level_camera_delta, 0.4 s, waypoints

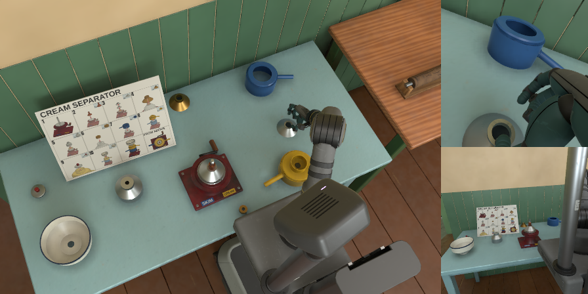R 342 1493 802, -40 92 -6, -16 0 99, 28, tips 13 11 90, 13 68 91, 5 37 62. Base. Camera 2266, 5 91 42, 100 -5 0

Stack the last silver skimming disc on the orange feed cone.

R499500499500500500501t500500500i499500500m500500499 B500500500
